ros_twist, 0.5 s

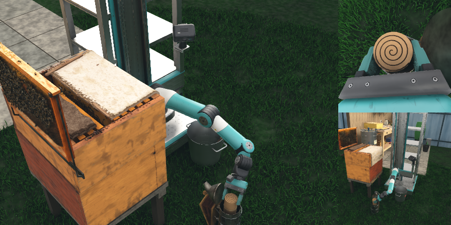R 880 -201 215, 26 -72 -64, -94 -34 0, 61. Camera 1630 -1229 1790, -58 51 -63, 68 73 -3

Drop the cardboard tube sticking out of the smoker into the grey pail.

twist: {linear: {x: -0.015, y: 0.044, z: 0.192}, angular: {x: 0.00, y: 0.00, z: 0.00}}
gripper: {position: 0.051}
